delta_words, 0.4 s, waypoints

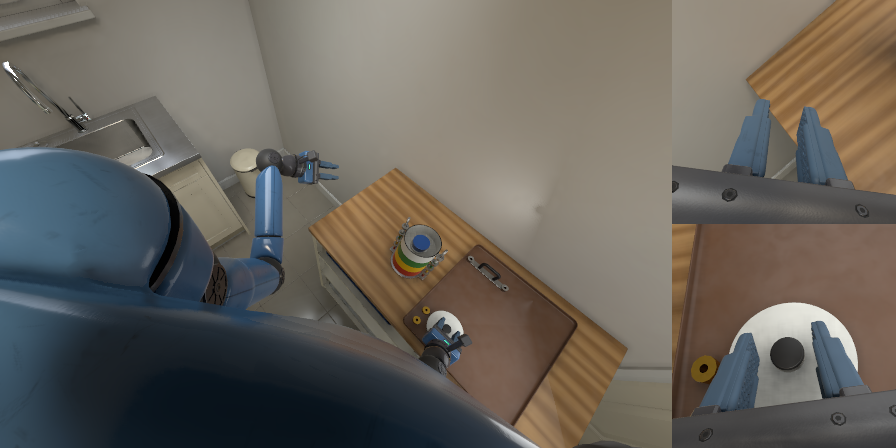R 367 850 101, 58 62 53, 67 0 -75, 46. L -8 615 564, 82 50 29, -3 53 -85, 26. Base. Camera 1754, 0 86 51, 100 0 0

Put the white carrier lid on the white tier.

R right 3 down 9 away 2 ccw 1 L right 0 B500500500
